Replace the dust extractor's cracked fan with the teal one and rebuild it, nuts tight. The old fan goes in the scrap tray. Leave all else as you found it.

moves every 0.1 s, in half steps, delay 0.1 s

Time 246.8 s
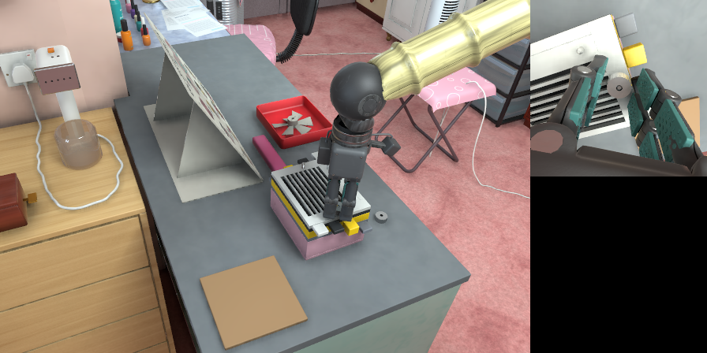C540 R536644402500600500490500400035e647543419

R500500500500392500500e511544528
R500502500500394500500
R500500498500394500500e507538521
R500500498500392500500
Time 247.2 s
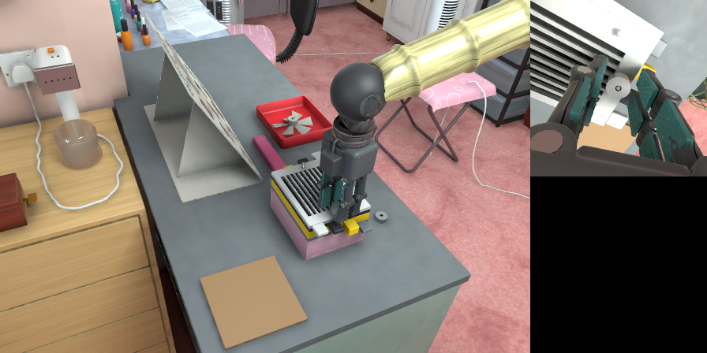C540 R536644402500600500565500424035e649552425

R500500500500392500500e507536519
R500500500500396502500
R500500498500396502500e506534515
R500500498502396500500
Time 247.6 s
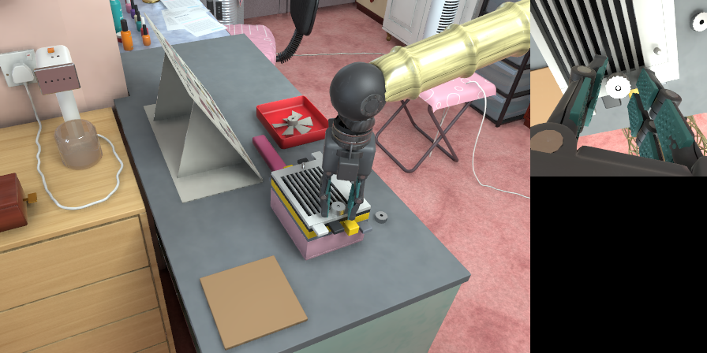C540 R536644401500600500600500494035e651559429

R500500500500396500500e501530514
R500500500500398500500
R500502500500398500500e501530512
R500500498500410500500
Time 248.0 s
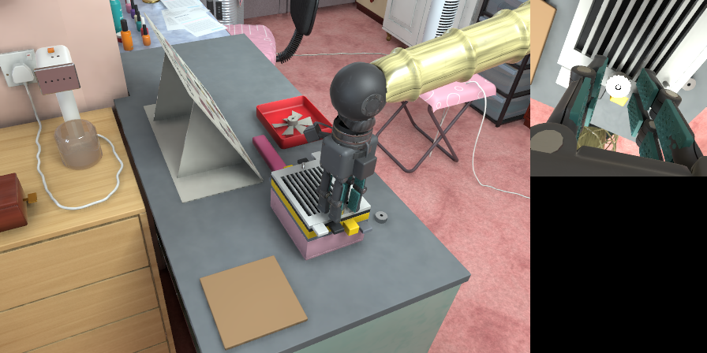C540 R536644401500600500581500559035e651565431

R500500498500448500500
R500498498500484500465
hold
hold
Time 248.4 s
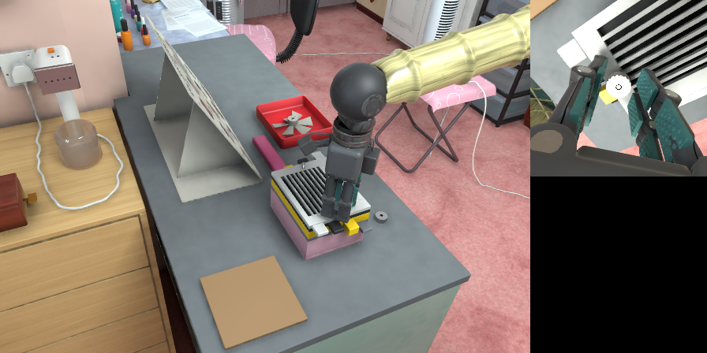C540 R536644401500600500541500591034e651568432

R500502500500500500500
hold
hold
R500502500500544500500e500494498
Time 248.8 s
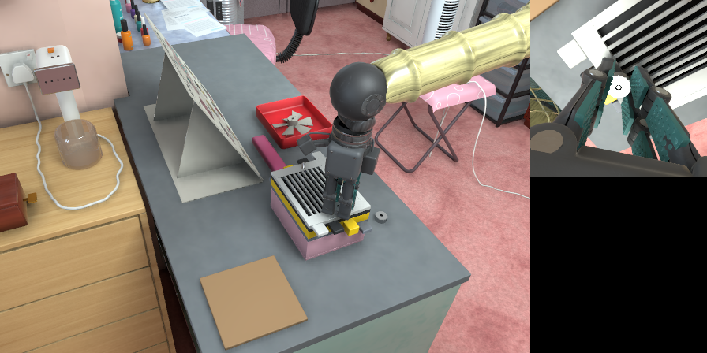C540 R536644401500600500541500591020e651568432

R500502500500586500500
R500502500500602500500e498476490
R500502500500604500500
R500502500500604500500e497474488
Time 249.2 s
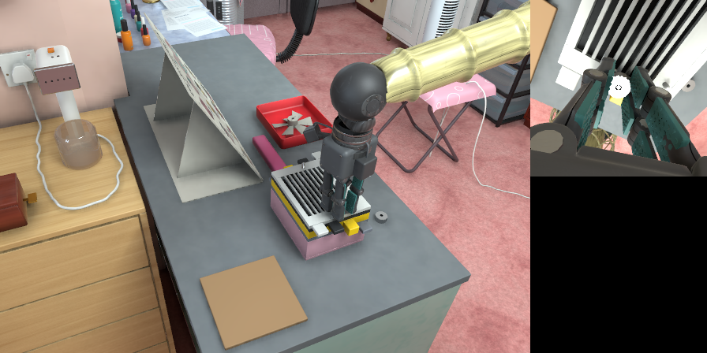C540 R536644401500600500585500552020e651565431

R500502500500604500500
R500502500500604500500e497472486
R500502500498606500500
R500502500498608500500e494470483
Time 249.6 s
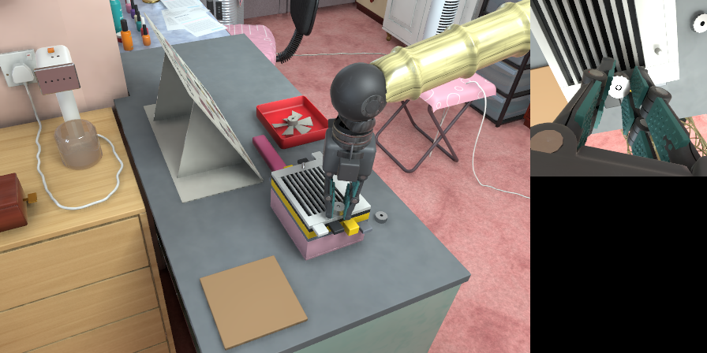C540 R536644401500600500597500477020e650558428

R500502500500608498500
R500502500500606498500e491466481
R500502500500608498500
R500502500498608499500e488462476
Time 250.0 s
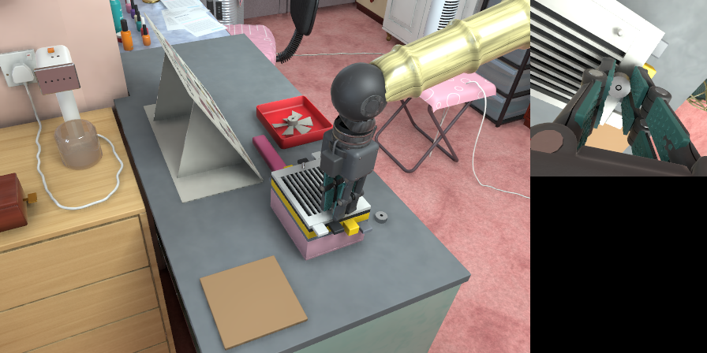C540 R536644401500600500550500414020e649551424

R500502500498608499500e490462476
R500502500500608498500e487460472
R500502500500610498500
R500500498500610498500e481454465
